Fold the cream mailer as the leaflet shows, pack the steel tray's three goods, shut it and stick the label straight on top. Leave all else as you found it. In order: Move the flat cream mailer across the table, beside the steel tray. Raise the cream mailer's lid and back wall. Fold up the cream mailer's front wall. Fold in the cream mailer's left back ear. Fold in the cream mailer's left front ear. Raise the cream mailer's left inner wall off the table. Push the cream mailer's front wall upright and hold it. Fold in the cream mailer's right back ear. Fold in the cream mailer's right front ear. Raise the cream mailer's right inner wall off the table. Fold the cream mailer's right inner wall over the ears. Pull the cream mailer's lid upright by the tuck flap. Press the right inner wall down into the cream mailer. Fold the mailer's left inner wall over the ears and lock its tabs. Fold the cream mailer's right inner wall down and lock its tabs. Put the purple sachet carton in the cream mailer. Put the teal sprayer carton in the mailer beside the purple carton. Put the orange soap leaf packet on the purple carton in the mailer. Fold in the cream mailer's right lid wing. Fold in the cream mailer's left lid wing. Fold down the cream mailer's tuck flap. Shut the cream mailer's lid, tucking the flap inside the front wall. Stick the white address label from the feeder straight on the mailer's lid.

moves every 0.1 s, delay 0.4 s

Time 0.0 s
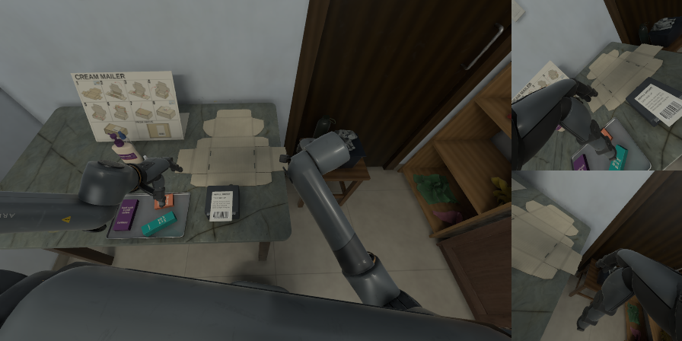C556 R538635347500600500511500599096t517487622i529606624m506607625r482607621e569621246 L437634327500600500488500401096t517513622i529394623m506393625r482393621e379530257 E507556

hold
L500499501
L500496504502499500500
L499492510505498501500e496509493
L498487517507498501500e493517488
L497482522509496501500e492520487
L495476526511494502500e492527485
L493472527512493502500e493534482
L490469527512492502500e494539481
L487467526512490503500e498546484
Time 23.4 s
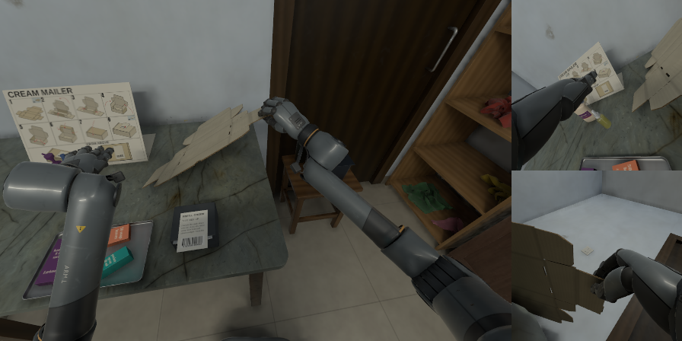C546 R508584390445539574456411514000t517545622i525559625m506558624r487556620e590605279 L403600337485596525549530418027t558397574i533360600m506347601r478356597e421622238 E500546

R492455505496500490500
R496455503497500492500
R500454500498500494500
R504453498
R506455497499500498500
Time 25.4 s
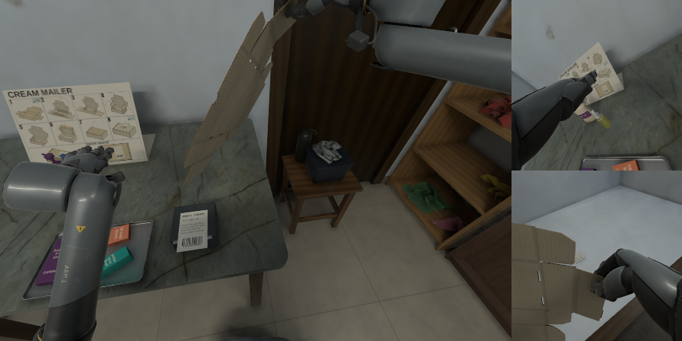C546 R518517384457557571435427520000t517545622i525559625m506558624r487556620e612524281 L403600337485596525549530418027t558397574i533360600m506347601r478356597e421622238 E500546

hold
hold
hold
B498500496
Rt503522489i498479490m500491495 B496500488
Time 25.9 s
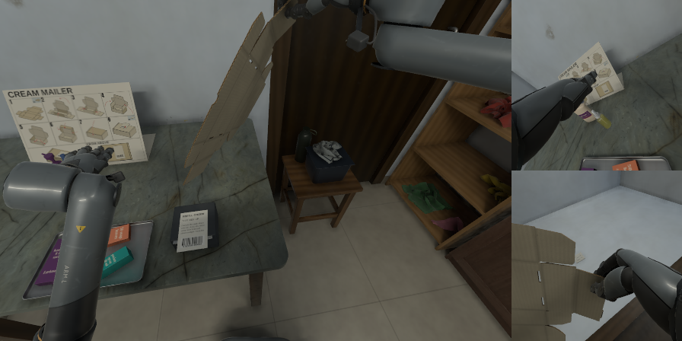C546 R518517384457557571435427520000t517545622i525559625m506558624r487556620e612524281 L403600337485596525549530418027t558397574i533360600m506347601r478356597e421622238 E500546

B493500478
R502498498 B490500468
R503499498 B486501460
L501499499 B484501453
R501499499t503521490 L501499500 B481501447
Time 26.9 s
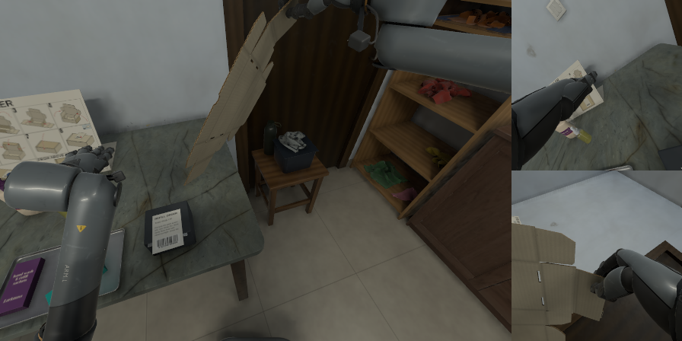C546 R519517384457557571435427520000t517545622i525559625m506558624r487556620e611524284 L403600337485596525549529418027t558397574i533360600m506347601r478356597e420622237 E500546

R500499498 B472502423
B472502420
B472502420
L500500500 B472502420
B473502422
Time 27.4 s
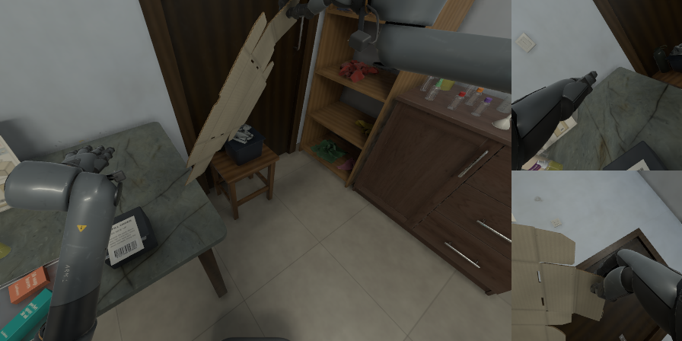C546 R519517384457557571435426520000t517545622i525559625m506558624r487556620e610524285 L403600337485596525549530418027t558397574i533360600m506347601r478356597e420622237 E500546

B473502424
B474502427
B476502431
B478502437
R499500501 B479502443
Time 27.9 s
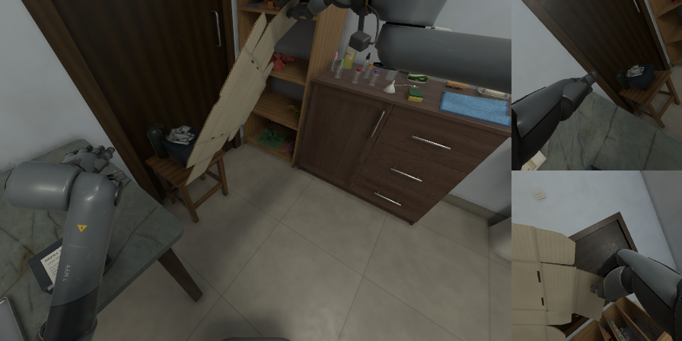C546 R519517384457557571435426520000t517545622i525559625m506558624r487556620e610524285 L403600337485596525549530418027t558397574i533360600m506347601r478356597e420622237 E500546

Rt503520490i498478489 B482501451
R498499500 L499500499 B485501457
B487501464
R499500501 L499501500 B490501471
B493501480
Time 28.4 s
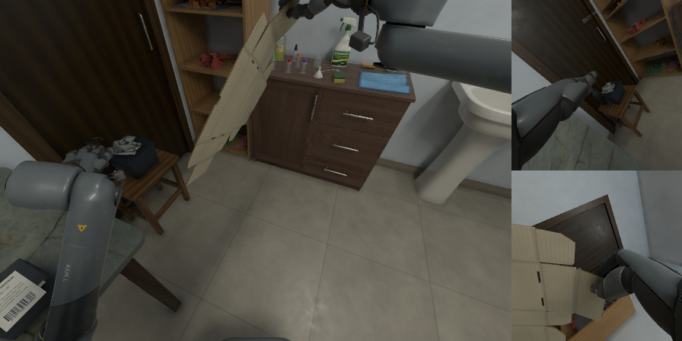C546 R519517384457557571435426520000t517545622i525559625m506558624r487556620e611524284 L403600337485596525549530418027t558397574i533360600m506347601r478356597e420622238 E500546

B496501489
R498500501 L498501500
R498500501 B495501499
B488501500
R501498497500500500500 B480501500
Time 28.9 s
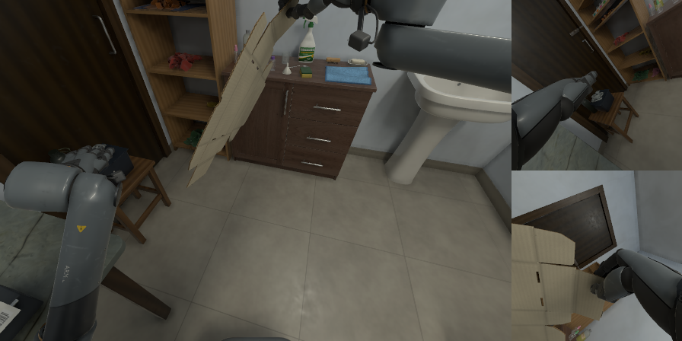C546 R519517384457557571435426520000t517545622i525558624m506557624r487556620e612524281 L403600337485596525549530418027t558397574i533360600m506347601r478356597e421622238 E500546

R501497495 B473501502
B466500504
B460500506
B454500505
L500499499 B449500504
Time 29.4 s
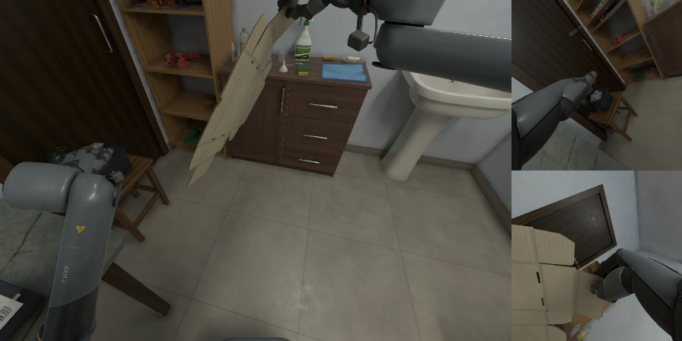C546 R518517384457557570435427520000t517545622i525558624m506557624r487556620e612523280 L403600336485596525549529418027t558397574i533360600m506347601r478356597e421622237 E500546

B443500504
B439500503
B436499503
B433499503
B431499502
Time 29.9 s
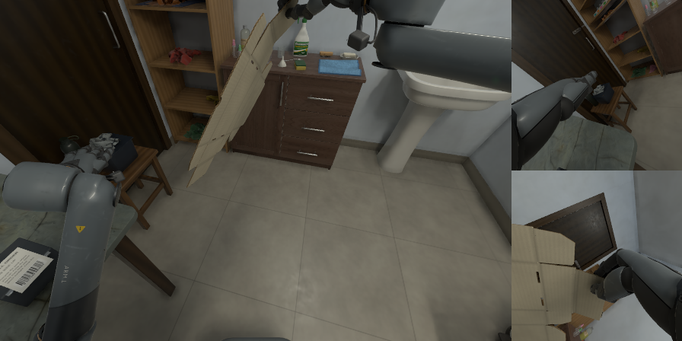C546 R518518384457557570435427520000t517545622i525558624m506557624r487556620e612524280 L403600336485596525549529418027t558397574i533360600m506347601r478356597e421622237 E500546

B429499501
B430499501
B429499500
B430499499
B432500498
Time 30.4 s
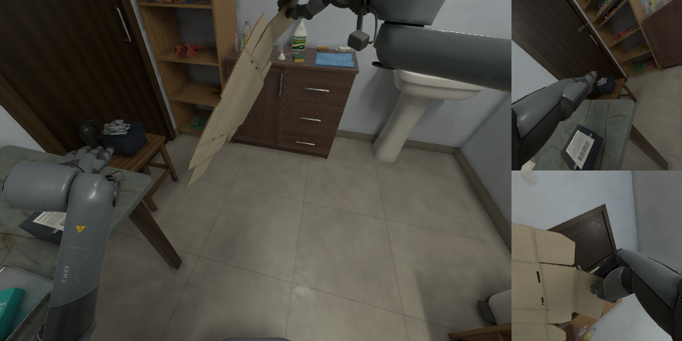C546 R518517384458557570435427520000t517545622i525558624m506557624r487556620e612524284 L403600337485596525549529418027t558397574i533360600m506347601r478356597e421622241 E500546

B435500498
B437500499
B442500500
B447500500
B450500500
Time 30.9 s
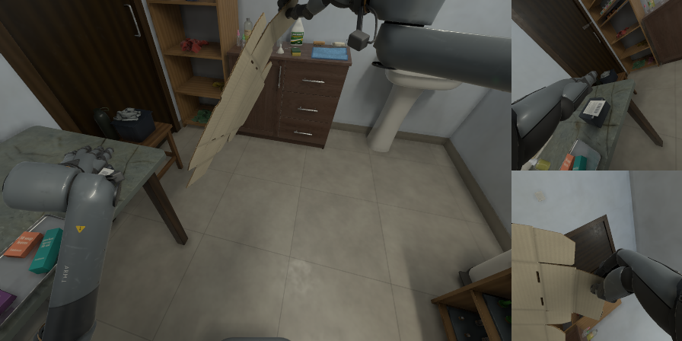C546 R518517384458557570435427520000t517545622i525558624m506557624r487556620e612524281 L403600337485596526549530418027t558397574i533360600m506347601r478356597e421622238 E500546

B457500500
B462500499
R500500501 B469500499
B476500500
B484500500
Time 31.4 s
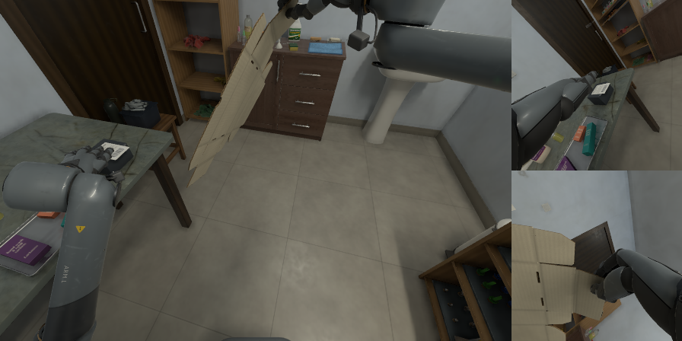C546 R518517384458557570435427520000t517545622i525558624m506557624r487556620e612524283 L403600337485596526549530418027t558397574i533360600m506347601r478356597e421622240 E500546

Rt503520491r500494497 B491500500
B497500501
B500500505
B500500513
B500500523
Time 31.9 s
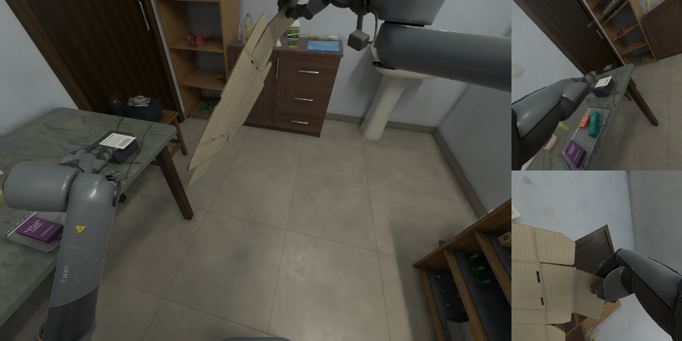C546 R518517384458557570435427520000t517545622i525558624m506557624r487556620e612524282 L403600337485595526549530418027t558397574i533360600m506347601r478356597e421622239 E500546

B500500532
R498499499 L498500499 B500500538
R498500500 B500500545
B500500551
R499499500 L500500499 B500500558
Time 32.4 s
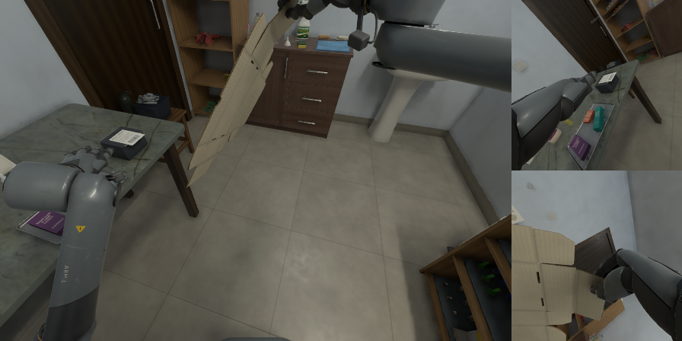C546 R518517384457557570435427520000t517545622i525558624m506557624r487556620e612524281 L403600337485596525549530418027t558397574i533360600m506347601r478356597e421622238 E500546

B500500564
L499500499 B500500569
B500500573
B500500577
B500500580
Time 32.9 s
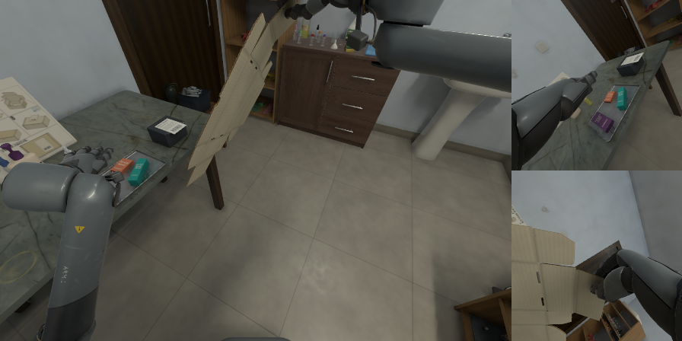C546 R518517384457557570435427520000t517545622i525558624m506557624r487556620e613524278 L403600336485596525549530418027t558397574i533360600m506347601r478356597e421622239 E500546

R499499499 L499500499 B500500581
B500500582
L500499499500499500500 B500500583
L500499500 B500500582
B500500582
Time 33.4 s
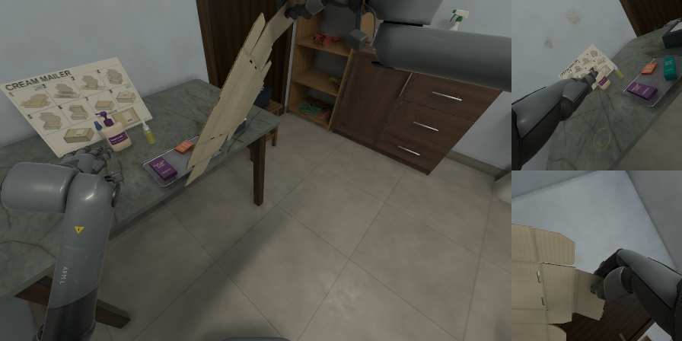C546 R518517384457557570435427520000t517545622i525558624m506557624r487556620e614523277 L403600336485596525549529418027t558397574i533360600m506347601r478356597e421622240 E500546

R500500500 B500500579
B500500575
B500500571
B500500567
R501499499 B500500561
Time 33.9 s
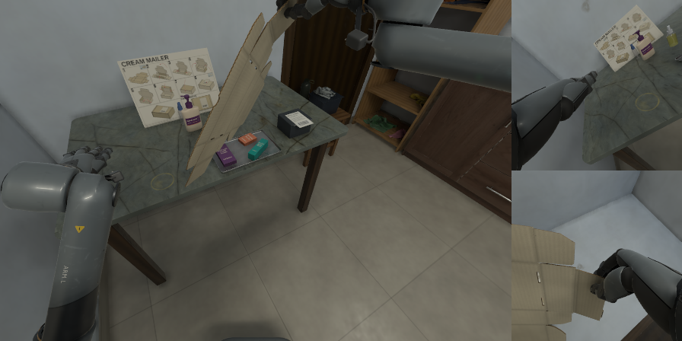C546 R518517384457557570435427520000t517545622i525558624m506557624r487556620e612524281 L403600336485596525549529418027t558397574i533360600m506347601r478356597e421622238 E500546

L501500500 B499500556
B499500549
R501499499 B500500542
B500500535
R502500500 L501500501500501500500 B500500527
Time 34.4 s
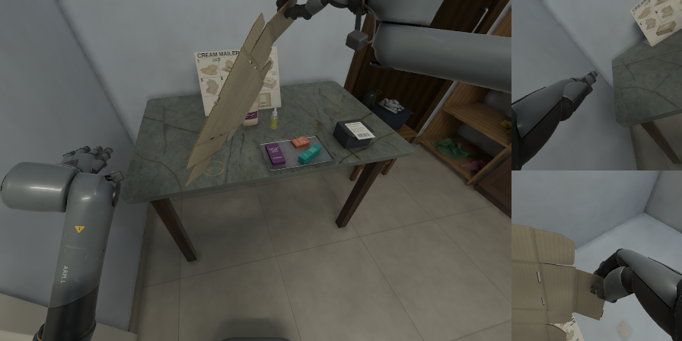C546 R518517384458557570435427520000t517545622i525558624m506557624r487556620e612524281 L403600336485596525549529418027t558397574i533360600m506347601r478356597e421622237 E500546

B500500519
B500500511
R502499499 L501499500
hold
hold
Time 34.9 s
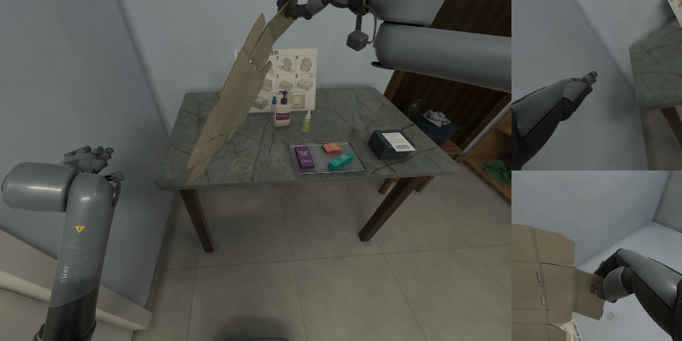C546 R518517384458557570435427520000t517545622i525558624m506557624r487556620e613524280 L403600337485596525549529418027t558397574i533360600m506347601r478356597e421622238 E500546

hold
Rt503521491i498478489
hold
hold
R484503506500501500500
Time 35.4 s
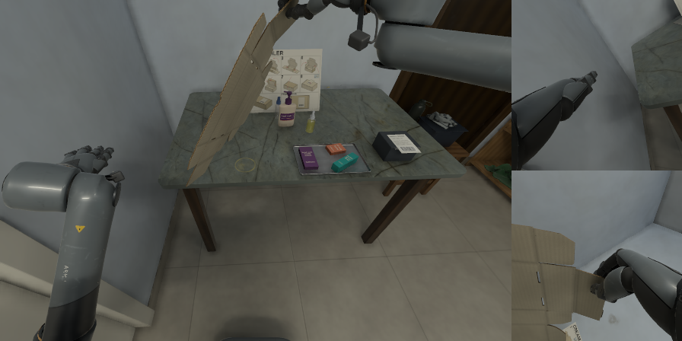C546 R518517384457557570435427520000t517545622i525558624m506557624r487556620e612524280 L403600337485596525549529418027t558397574i533360600m506347601r478356597e421622238 E500546

R468507512500502500500
R460509516500503500500
R460509516501503500500
R462508515501503501500
R463507514501503501500
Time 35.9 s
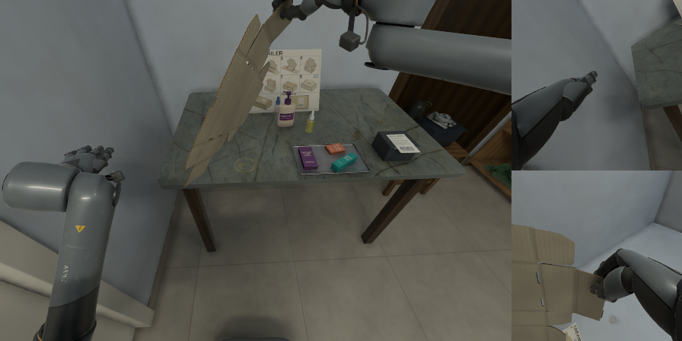C546 R513518386458557571435427521000t517544622i525558624m506557624r487556620e610524283 L403600337485596526549530418027t558397574i533360600m506347601r478356597e420622238 E500546

R463508514501503500500
R462509515501503500500
R464509514500503501500
R466509512500503501500
R471511510
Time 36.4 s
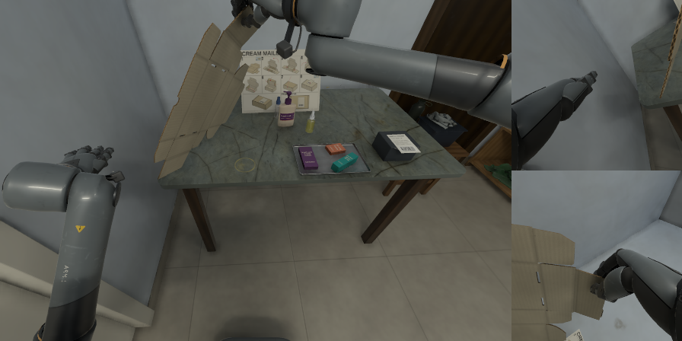C546 R492523394462557573436427524000t517544622i525558624m506557624r487556620e597532299 L403600337485596525549530418027t558397574i533360600m506347601r478356597e421622238 E500546

R476515508
R483517506
R491518503e492515504
R503517498
R513516492
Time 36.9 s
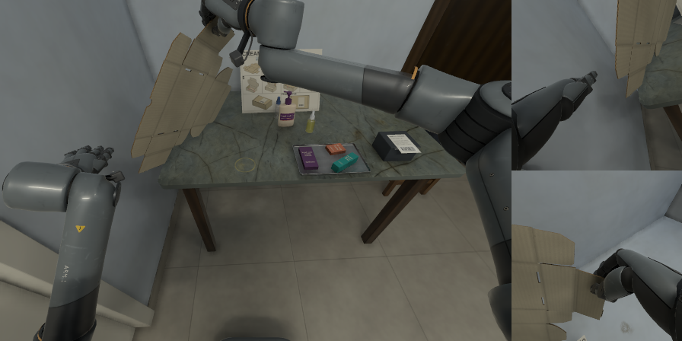C546 R474530401465558574437427527000t517544622i525558624m506557624r487556620e580539309 L403600337485596525549529418027t558397574i533360600m506347601r478356597e421622238 E500546

R524516489
R531516486
R533517485
R533519485
R534523485
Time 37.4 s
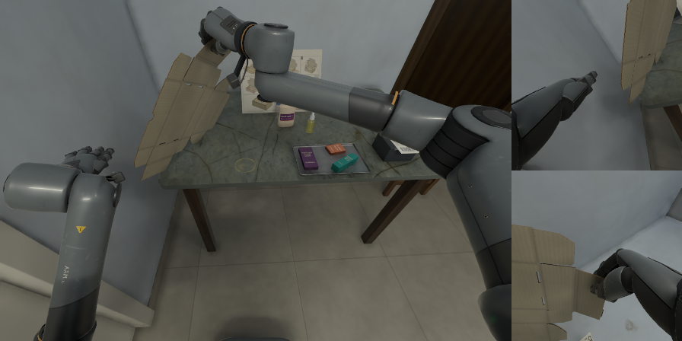C546 R474540400465557574437427527000t517544622i525558624m506557624r487556620e579547311 L403601337485596525549529418027t558397574i533360600m506347601r478356597e421622237 E500546

R534525485500500501500
R534528485501500502500
R534531485502500503500
R534534485502500504500
R532536486502500506500
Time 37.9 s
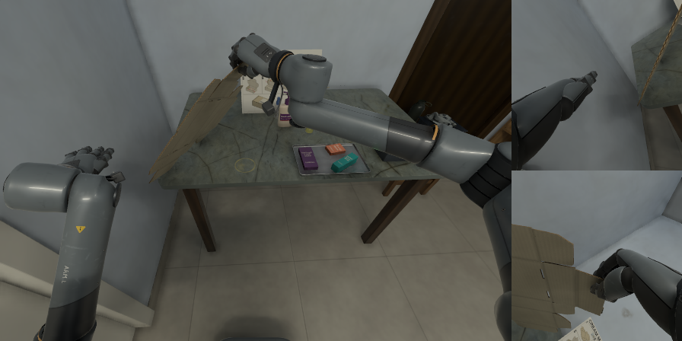C546 R493551393465557574437427527000t517544623i524558624m506557624r487556620e596557302 L403601337485596525549529418027t558397574i533360600m506347601r478356597e421622237 E500546

R530539487503500508500
R528540488505500510500
R527544490505500511500
R525545492504501511500t504523490r500496498
R521546492504501511500
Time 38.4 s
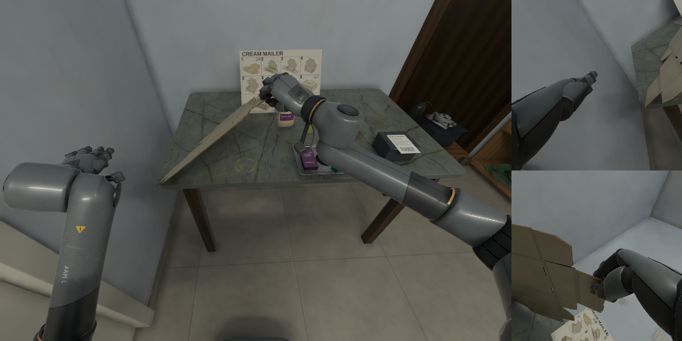C546 R511569385461551576444421524000t517544623i524557624m506557623r487555620e606580286 L403601337485596525549529418027t558397574i533360600m506347601r478356597e421622237 E500546

R517547493504501510500
R513547495503501510500
R510546496502501509500
R508544497501501508500
R506544498500501508500
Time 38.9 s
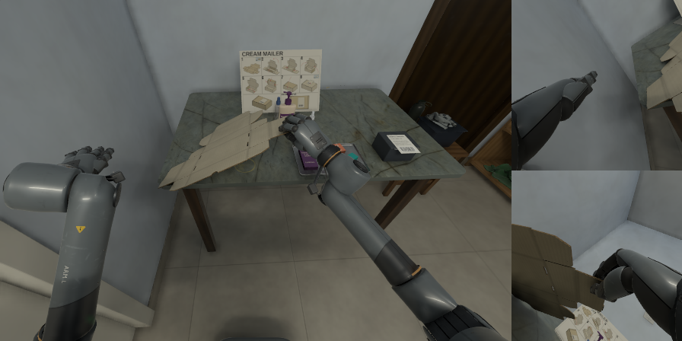C546 R524593379452536580461410517000t517544623i524557624m506557623r487556620e591614260 L403601337485596525549529418027t558397574i533360600m506347601r478356597e421622238 E500546

R504541499499500507500
R502537499499500506500
R502535499500500505500
R501534499500500505500e493502506
R501534500499500505500
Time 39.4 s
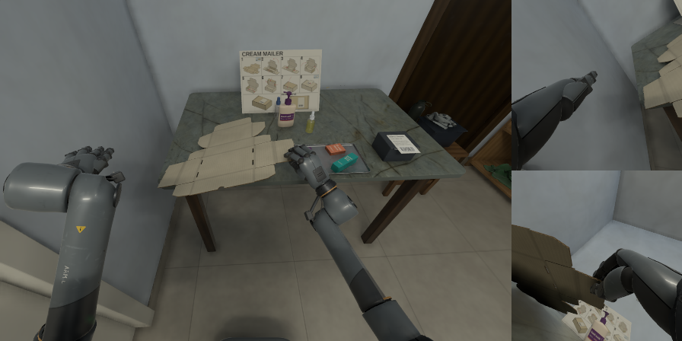C546 R529617377448526582476404515000t517543623i524557624m506557623r487556620e574623250 L403601337485596525549529418027t558397574i533360600m506347601r478356597e421622237 E500546

R501530500499500504500
R500517500500500502500
R500505500500500501500
hold
R500500500499500500500
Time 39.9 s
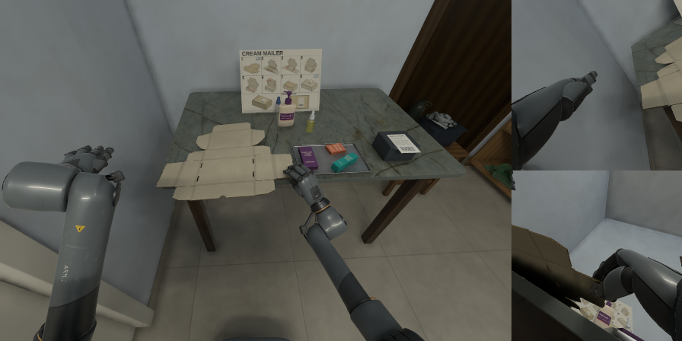C546 R529636377446521582486402516000t517543623i524557624m506557623r487555620e568624253 L403600337485596525549529418027t558397574i533360600m506347601r478356597e421622238 E500546

hold
R500501500
R499505500499499500500
R499509499
R500511499499498501500
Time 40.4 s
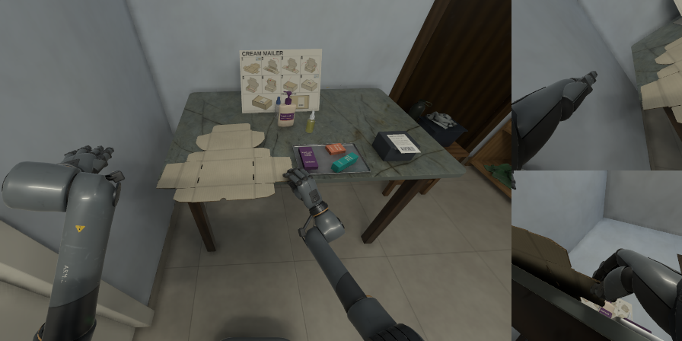C546 R530639377446520582487402516000t517543623i524557624m506557623r487555620e567624254 L403600337485596525549529418027t558397574i533360600m506347601r478356597e421622238 E500546

R500512499499497501500
R500511500
R500509500
R499508500
R500507500t505525489m500493497r500497499
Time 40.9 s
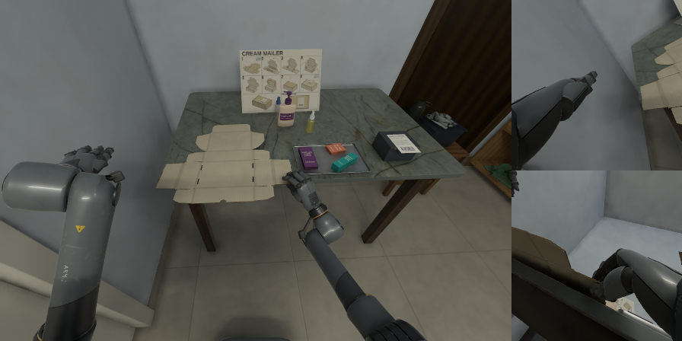C546 R529644377443521580488402517000t517543623i524557624m506557623r487555619e567623257 L403600337485596525549529418027t558397574i533360600m506347601r478356597e421622238 E500546

R500505500499499500500
hold
hold
R500500500500500500500
hold
